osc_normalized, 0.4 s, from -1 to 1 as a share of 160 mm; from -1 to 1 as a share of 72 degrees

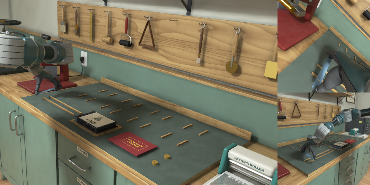R 642 72 66, 3 -1 -100, 91 -40 3, 96, tips 17 -12 123, 24 127 113, 4 111 125, -15 127 112, -27 76 109. Base. Camera -762 -842 612, 92 24 -31, 28 -96 6

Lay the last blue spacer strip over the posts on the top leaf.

[-0.022, -0.048, 0.076, 0.000, 0.000, 0.000, -1.00, -0.020, 0.001, 0.000, 0.000, 0.000, 0.000, 0.000, 0.000, 0.000, 0.000, 0.000, 0.000, 0.000, 0.000, 0.000, 0.000, 0.000, 0.000]
